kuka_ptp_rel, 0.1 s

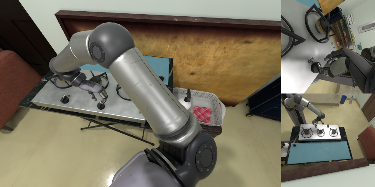R joints 129 -2 23 77 -21 -95 154, 450 -77 840, -19 18 -97, -65 -76 -1, 25, tips 13 21 105, 18 58 106, 3 59 105, -11 58 102. Torso joints 630. Base. Head -40 55. Camera 107 -47 1292, 44 -37 -82, -64 -77 0

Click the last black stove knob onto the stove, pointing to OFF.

PTP_REL {A1 2.19, A2 1.71, A3 -1.10, A4 2.37, A5 -2.46, A6 0.50, A7 -3.41}
GRIP(25.6)
SET_middle({middle_x 1.0, middle_y -0.2, middle_z 0.0})
